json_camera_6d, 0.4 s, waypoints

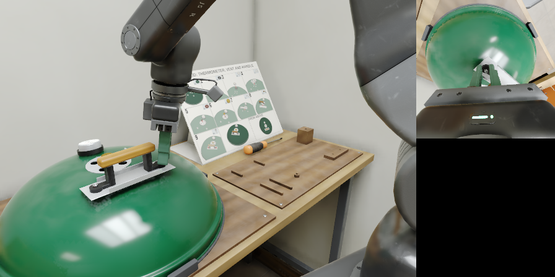R -90 36 617, -13 93 35, 1 36 -93, 16. Camera 410, -2 -93 -36
{"arm": {"position": [-0.090, 0.036, 0.617], "rotation": [0.991, 0.120, 0.061, 0.014, 0.360, -0.933], "gripper": 0.016}}

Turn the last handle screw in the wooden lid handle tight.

{"arm": {"position": [-0.093, 0.034, 0.623], "rotation": [0.676, -0.132, 0.725, 0.733, 0.224, -0.642], "gripper": 0.013}}
